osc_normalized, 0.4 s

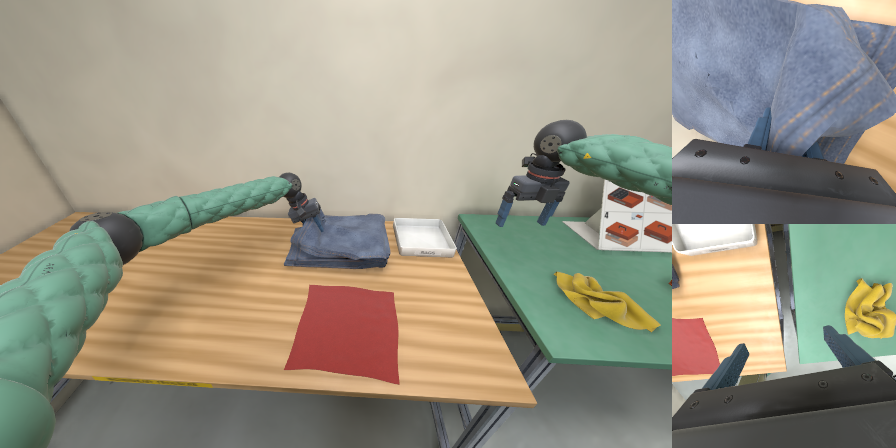R 749 -461 1081, -1 0 -100, 10 -100 0, 105. L 959 120 885, 2 -42 -91, -3 91 -42, 31. Base. Head 3 33. Camera 154 1 1449, 83 4 -55, 5 -100 0

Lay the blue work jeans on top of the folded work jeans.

[-0.002, 0.002, 0.003, 0.000, 0.000, 0.000, -0.91, -0.003, 0.083, -0.010, 0.176, 0.012, -0.001, -0.34, 0.000, 0.000, 0.000, 0.000, 0.000]
